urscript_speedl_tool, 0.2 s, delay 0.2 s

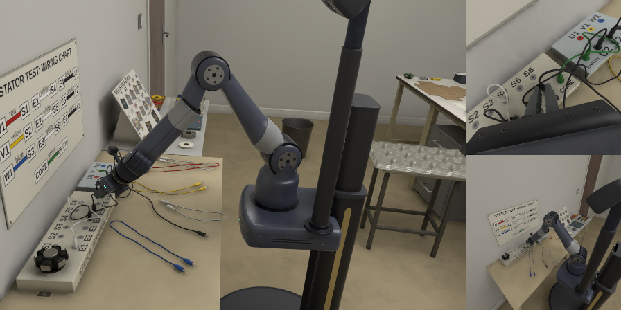R -378 710 1176, -63 71 31, 45 0 90, 10. Base. Camera 794, 3 42 91, 100 -7 0

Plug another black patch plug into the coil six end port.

speedl(in_tool([-0.005, 0.001, 0.005, 0.00, 0.00, 0.00]), a=5)
rq_move(254)
set_base([0.000, 0.000, 0.00])
